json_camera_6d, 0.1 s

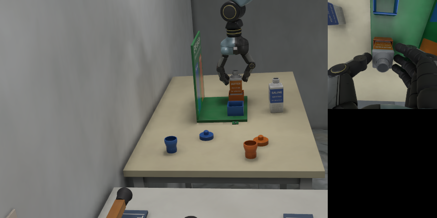R 300 -133 1769, 10 93 36, -98 3 20, 54, tips 0 -38 175, 30 37 178, 0 39 178, -30 38 178. Base. Camera 1465, -10 -93 -36
{"arm": {"position": [0.300, -0.133, 1.769], "rotation": [-0.172, 0.372, -0.912, -0.980, 0.029, 0.196], "gripper": 0.054, "thumb": [0.000, -0.038, 0.175], "index": [0.030, 0.037, 0.178], "middle": [0.000, 0.039, 0.178], "ring": [-0.030, 0.038, 0.178]}, "base": [0.000, 0.000, 0.000]}

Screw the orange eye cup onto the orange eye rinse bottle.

{"arm": {"position": [0.300, -0.137, 1.767], "rotation": [-0.172, 0.372, -0.912, -0.980, 0.029, 0.196], "gripper": 0.058, "thumb": [0.000, -0.042, 0.176], "index": [0.030, 0.039, 0.178], "middle": [0.000, 0.040, 0.178], "ring": [-0.030, 0.040, 0.178]}, "base": [0.000, 0.000, 0.000]}
